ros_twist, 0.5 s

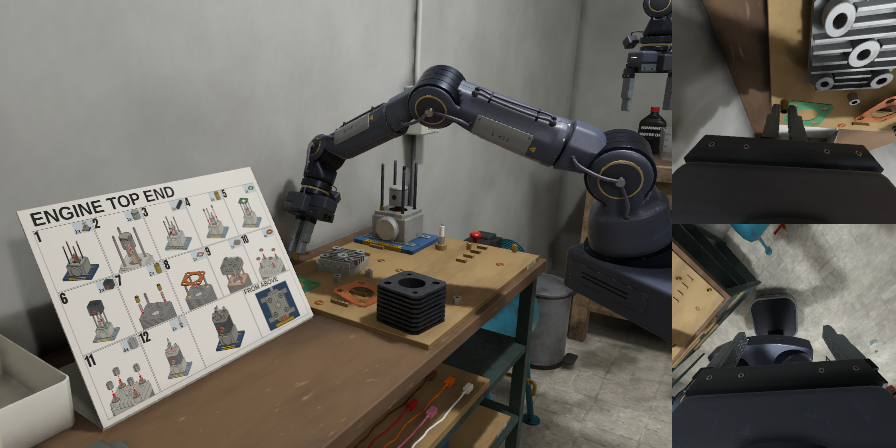R 340 -124 1210, 0 0 -100, 0 -100 0, 110. L 419 698 913, -28 38 -88, -81 -58 0, 11. Base. Camera -724 959 1298, 92 -28 -27, -29 -96 0

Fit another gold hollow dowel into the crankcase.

right_twist: {linear: {x: 0.000, y: -0.001, z: 0.000}, angular: {x: 0.00, y: 0.00, z: 0.00}}
right_gripper: {position: 0.110}
left_twist: {linear: {x: 0.062, y: -0.170, z: 0.146}, angular: {x: -0.05, y: -0.02, z: -0.43}}
left_gripper: {position: 0.000}
cmd_vel: {linear: {x: 0.000, y: 0.000}, angular: {z: 0.000}}
